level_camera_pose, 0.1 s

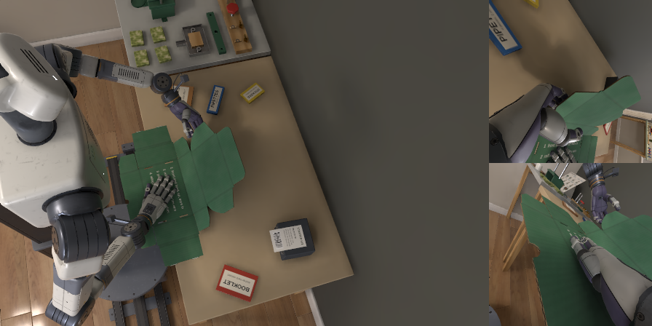R -215 1540 477, 13 94 31, 34 -34 88, 34, tips 56 104 74, 27 147 91, 5 158 96, -17 149 93, -40 124 83. L -74 1367 684, 23 10 -97, -69 -69 -23, 47, tips 15 -16 125, 21 -78 125, 4 -78 126, -12 -78 121, -27 -80 109. Base. Camera 2268, 7 92 39, 100 -8 0
R446885369513594531534466588034t500500500i500500500m500500500r500500500l500500500 L482842421523510403431431477047t500500500i500500500m500500500r500500500l500500500 B500500500

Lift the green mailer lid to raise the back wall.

R446888368510596527534471589019i499492510m500492510r499493509l500498502 L477839420521516403421444474045i500501500m500503499r500502500
